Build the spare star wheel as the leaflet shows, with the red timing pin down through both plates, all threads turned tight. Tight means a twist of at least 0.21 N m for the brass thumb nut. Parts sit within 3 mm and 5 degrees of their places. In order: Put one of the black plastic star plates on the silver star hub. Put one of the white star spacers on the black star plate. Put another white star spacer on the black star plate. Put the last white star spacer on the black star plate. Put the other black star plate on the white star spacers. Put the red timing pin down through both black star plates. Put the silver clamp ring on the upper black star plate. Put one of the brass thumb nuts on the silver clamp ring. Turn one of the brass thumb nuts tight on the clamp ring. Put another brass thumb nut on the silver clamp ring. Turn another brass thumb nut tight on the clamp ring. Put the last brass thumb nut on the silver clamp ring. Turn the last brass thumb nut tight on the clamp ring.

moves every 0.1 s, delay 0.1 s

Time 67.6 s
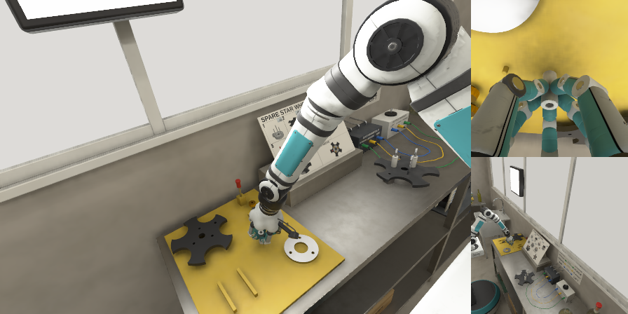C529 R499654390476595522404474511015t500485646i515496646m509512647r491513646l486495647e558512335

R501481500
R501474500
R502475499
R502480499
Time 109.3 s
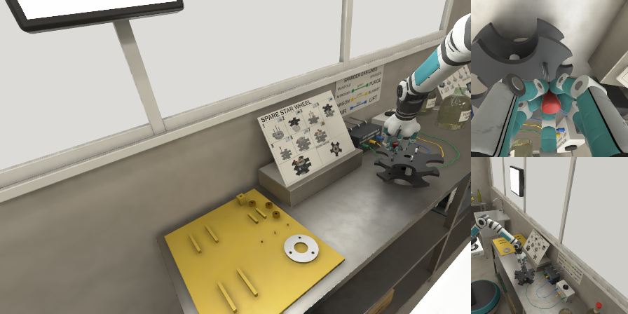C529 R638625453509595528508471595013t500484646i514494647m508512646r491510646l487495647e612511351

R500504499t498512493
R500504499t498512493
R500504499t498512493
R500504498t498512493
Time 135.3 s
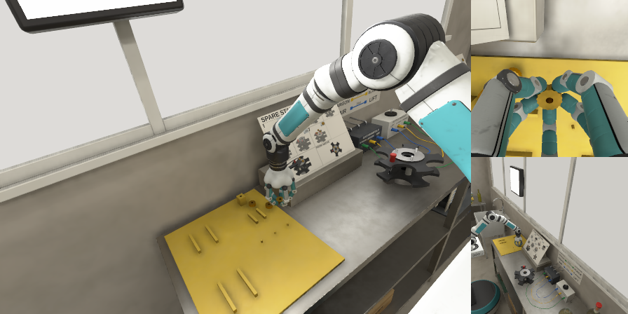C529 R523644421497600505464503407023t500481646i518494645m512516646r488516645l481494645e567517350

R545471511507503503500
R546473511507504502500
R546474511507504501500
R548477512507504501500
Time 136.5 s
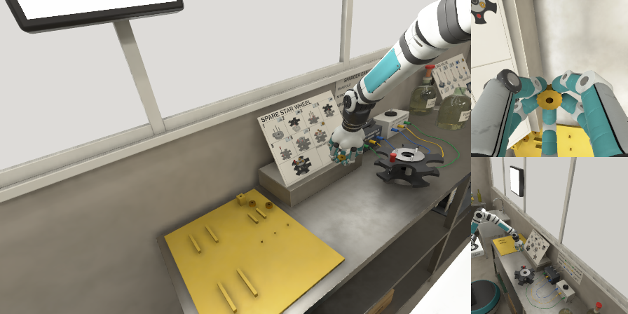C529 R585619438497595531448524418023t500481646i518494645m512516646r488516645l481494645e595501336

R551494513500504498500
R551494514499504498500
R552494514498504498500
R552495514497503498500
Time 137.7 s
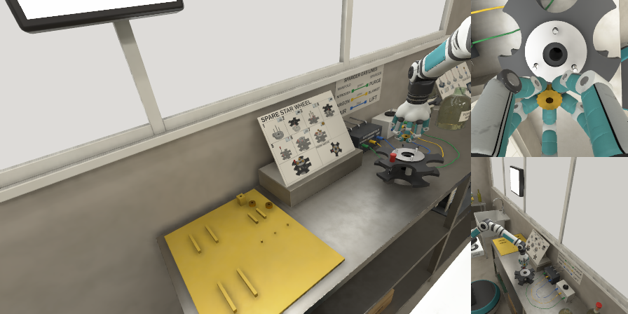C529 R655619458502600509437509423023t500481646i518494646m512516646r488516645l481494645e623526362

R532515508493501502500i488503493m492489493l511503495
R520513504496500501500
R508511502
R501505500500500499500
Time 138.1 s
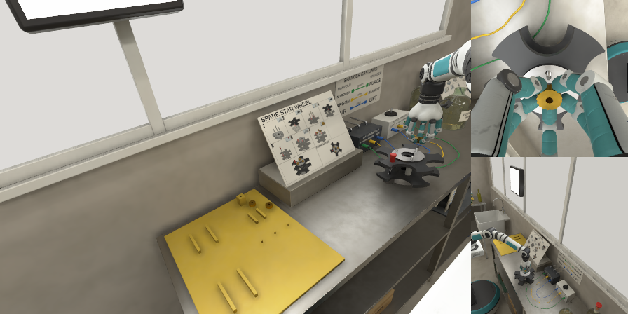C529 R666625461499600500436499423023t500481646i518493645m512516646r488516645l481493645e629538369

R500501499
R500498499
hold
hold
hold
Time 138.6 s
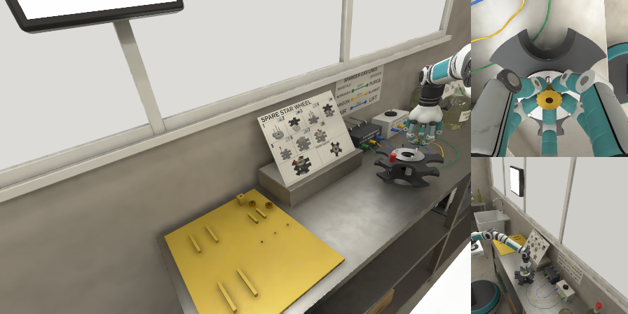C529 R667627461500600499436500423023t500481646i518493645m512516646r488516645l481493645e629539370

R499498498
R498498498
hold
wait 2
R499500498
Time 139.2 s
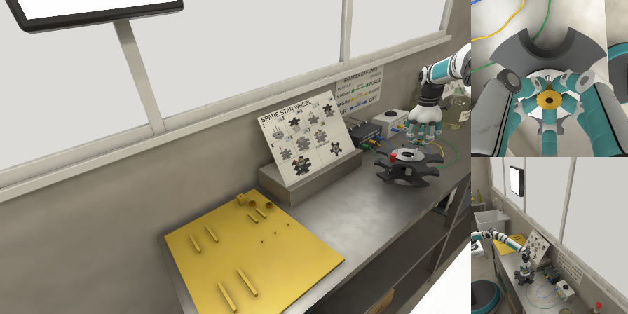C529 R666626461500600500436500423023t500481646i518493645m512516646r488516645l481493645e629539369

R499502499
R499504499
R499504499
R499504498
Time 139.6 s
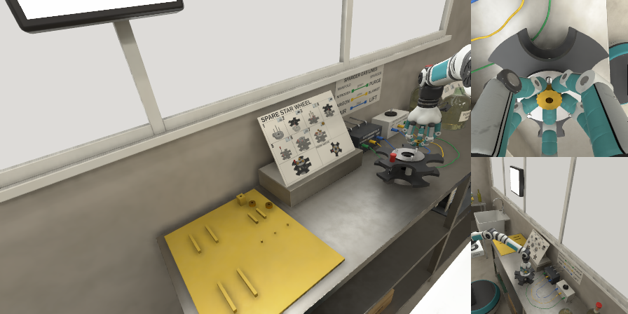C529 R666628461500600500436500423023t500481646i518493645m512516646r488516645l481493645e629539370

R499504498t500510495i489504494
R500504499
R500504499501500500500
R500505499
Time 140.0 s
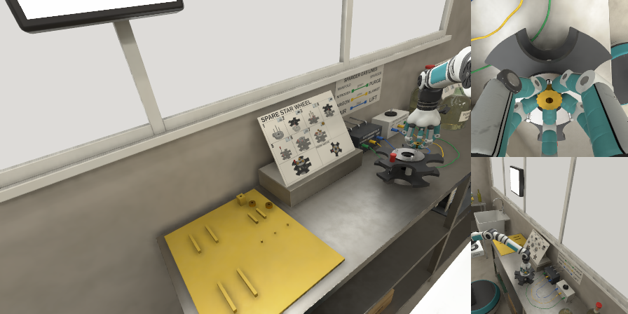C529 R666630461500600500436500423023t500481646i518494645m512516646r488516645l481493645e629540370

R500504498
R500504498
R499504499
R499504499
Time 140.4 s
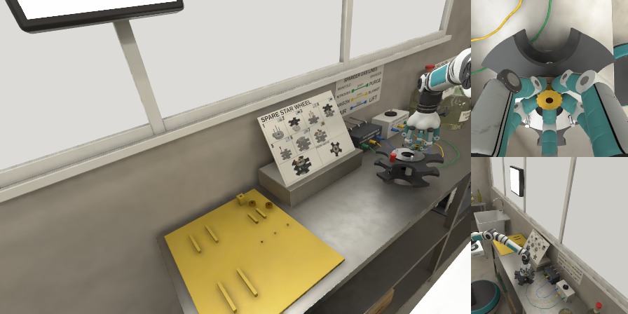C529 R666633461500600500436500423023t500481646i518494645m512516646r488516645l481493645e629540370

R500504499
R500503498
R500498499
hold
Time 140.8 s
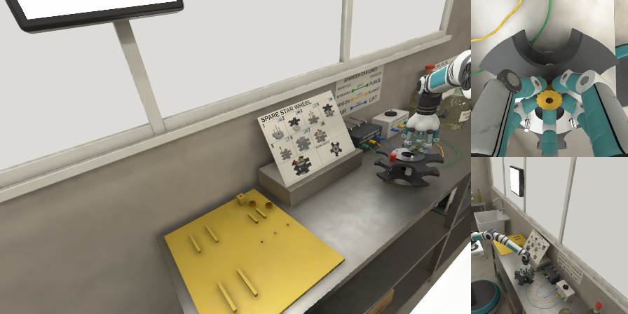C529 R666634461500600500436500423023t500481646i518494645m512516646r489516645l482493645e629541371

hold
R499499498
hold
hold
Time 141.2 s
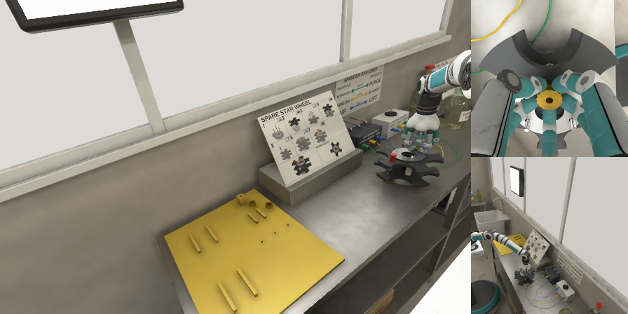C529 R666634461500600500436500423023t500481646i518494645m512516646r489516645l482493645e629541370

R499499499500502500500
R499499499500511500500
R499499498500523500500
R500499498500537500500
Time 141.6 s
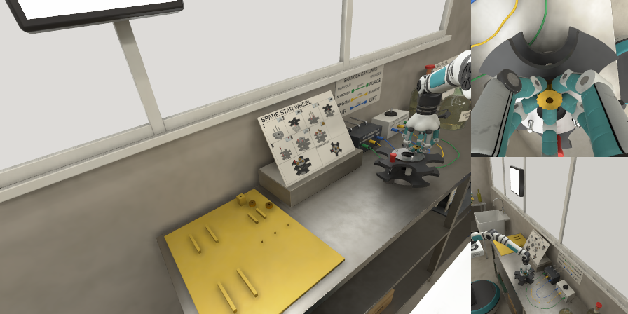C529 R666634461500600500428500431023t500481646i518493645m512515646r489516645l482494645e629541371

R500499498500548500500
R499499498500553500500
R499499499500553500500
R499499499500553501500
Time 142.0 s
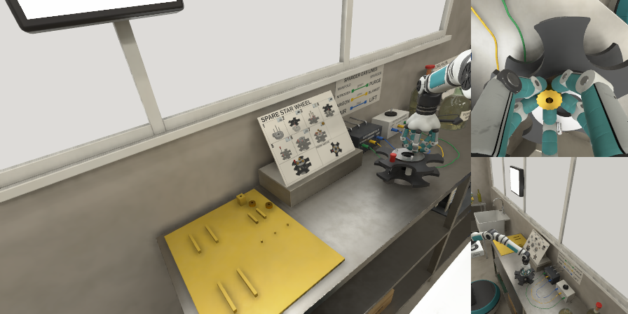C529 R666634461500600500400500494023t500481646i518493645m512515646r489516645l481494645e629541370

R499499499500553501500
R500499499500553500500
R500499498500554500500
R499499498500554500500
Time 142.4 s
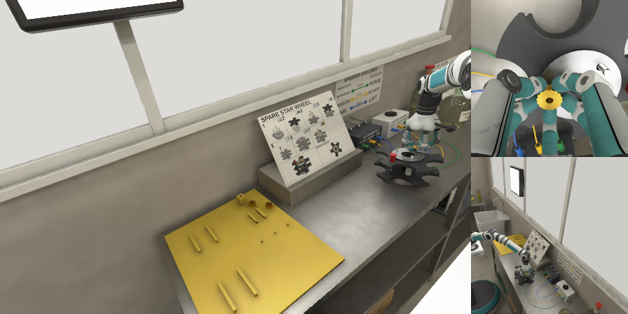C529 R666634461500600500426500567023t500481646i518493645m512515646r489516645l481494645e629541371

R499499499500553500500
R499499499500553500500i490504495r507490494l512502494
R500499499500553500500
R500499499500553500500
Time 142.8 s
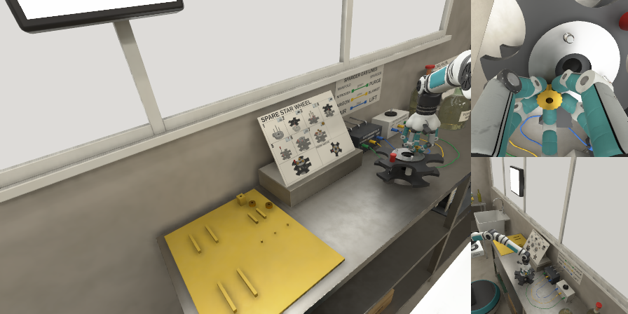C529 R666634461500600500506500600023t500481646i518493645m512515646r489516645l482493645e629541371

R500499498500554500500
R500499498500554500500
R500499499500553500500
R499499499501553500500
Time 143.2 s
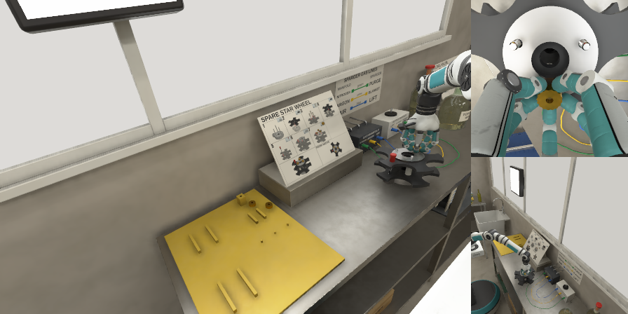C529 R666635461500600500569500572023t500481646i518493645m512515646r489516645l482493645e629541371

R499499498501553500500
R500499498500553500500
R500499499500554500500
R500499499500554500500
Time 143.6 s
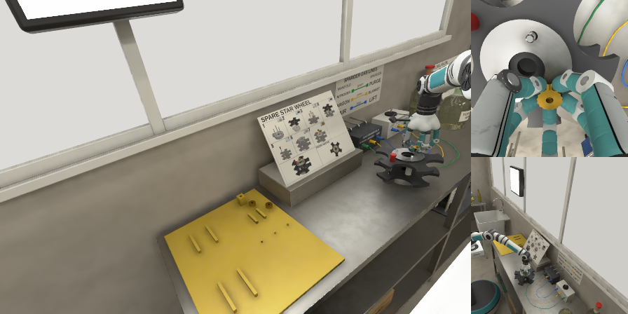C529 R666635461500600500600500501023t500481646i518493645m512515646r489516645l482493645e629541371

R500499498500553500500
R500499498500553500500
R499499499500553500500
R499499499500553500500
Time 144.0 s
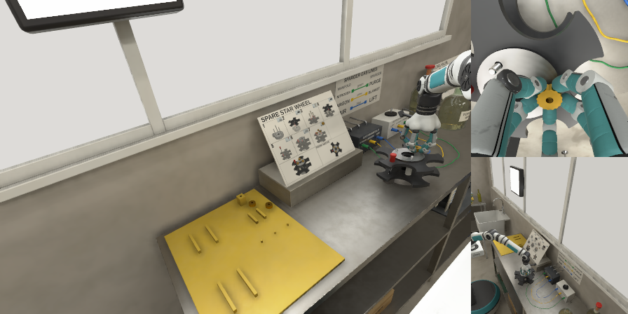C529 R666635461500600500571500429023t500481646i518493645m512515646r489516645l482493645e629541371

R499499498500554500500
R500499498500554500500
R500499498500550500500
R500499498500531500500
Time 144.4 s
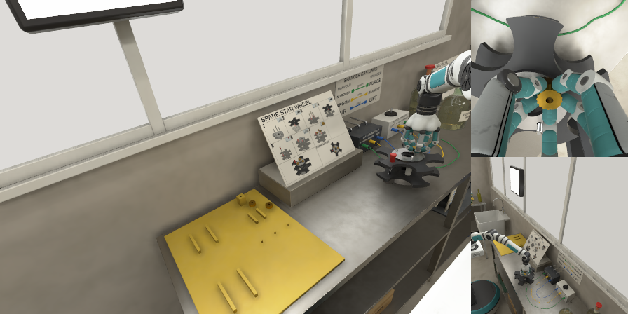C529 R666635461499600500490500400023t500481646i518493645m512515646r489516645l482493645e629541371

R499499499500511500500
hold
hold
R500499498500498500500t500508496i492503496m493492495r505492496l509502496
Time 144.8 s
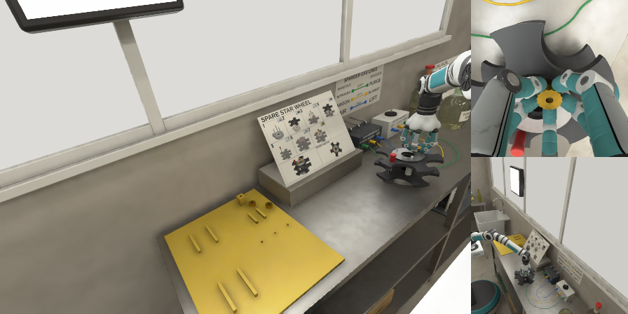C529 R666635461499600500481500402023t500481646i518493645m512515646r489516645l482493645e629541371

R500499498500497500500t500503499i497501499m498497499r502497499l503501499
R500499498500495500500t500499500i501500500m501500500r500501500l499500500
R499499498500491500500m501500500
R499500499500479500500m501501500r500501500
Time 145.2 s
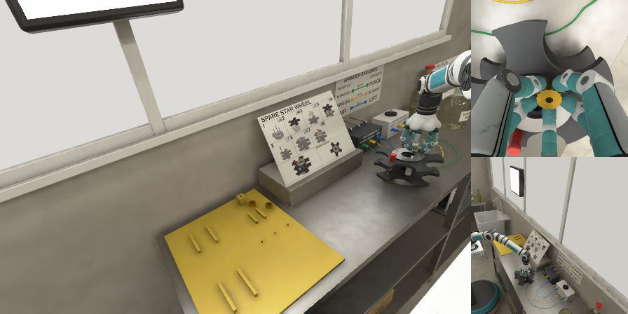C529 R666634461500600500487500401025t500479646i520493646m512516646r488517646l480493646e629541371

R500499499500466500500t500499500i501500500l499500500
R500499499501456500500t500497500i503499500m502502500r498503500l497499500
R500499498501450500500t500496499i504498499m503503499r498504499l496499499
R500498498500448500500m503503499r498504499
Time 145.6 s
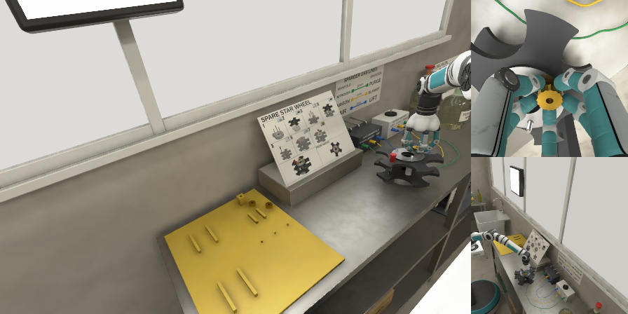C529 R666635461500600500540500408030t500477646i522493646m514518646r487518646l479492646e629541371

R500498499500447500500t500498500i502499500m502502500r499502500l497500500
R499499499501447500500t500498501m501502501r499501501l498500501
R499499499501447500500i501500501r499501501
R500498499500448500500i501500501l499500501
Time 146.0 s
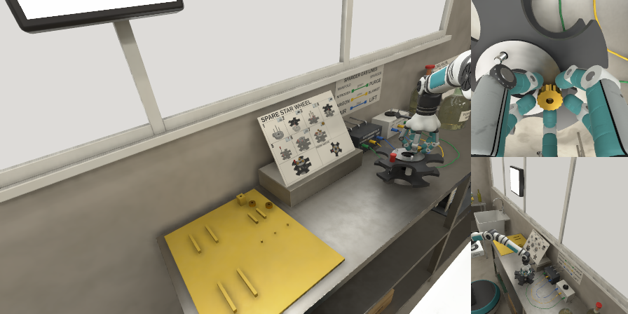C529 R666635461500600500596500473037t500474646i525492646m516521646r485521646l475492646e629541371

R500499499500448500500l499500501
R500499499500447500500
R500498498500447500500
R499498498501448500500r499500501
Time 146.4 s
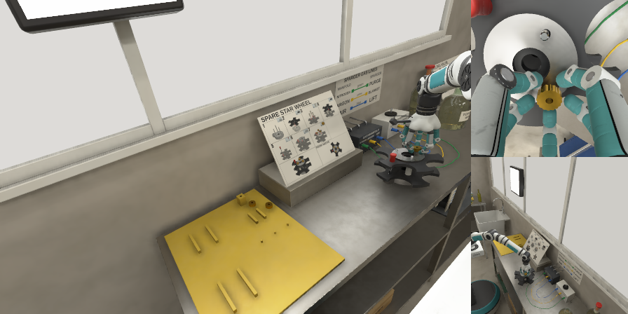C529 R666635461500600500591500540037t500473646i525492646m516521646r485522646l474492647e629542371

R499499499501448500500
R500499499500447500500
R500499498500447500500
R500498498500448500500
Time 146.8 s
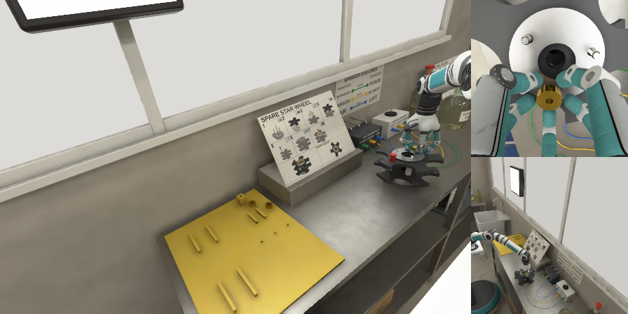C529 R666635461499600500527500596038t500473646i525492646m516521646r484522647l474492647e629541371

R500498499500448500500
R499499499500447500500
R499499499501447500500
R500499498501448500500
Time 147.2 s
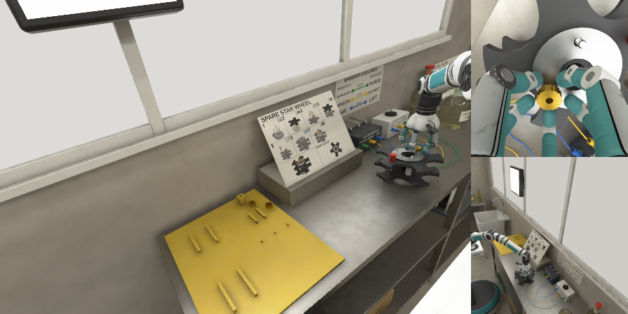C529 R666635461499600500459500591038t500473646i525492646m516521646r484522647l474492647e629542371

R500498498500448499500
R500498499500447499500
R499499499500447500500
R500499499500448500500
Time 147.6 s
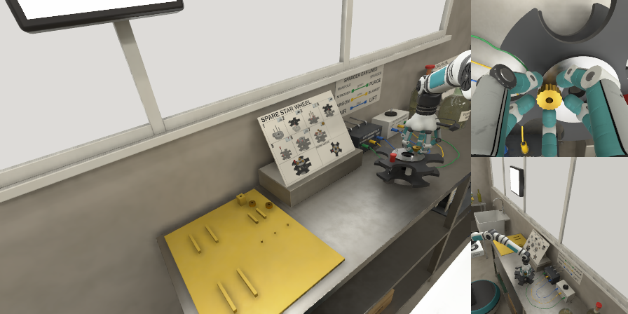C529 R666635461500600500403500526038t500473646i525492646m516521646r484522647l474492647e629541371

R500499499501448500500
R499498498501447500500
R499498498500447500500
R500499499500448500500
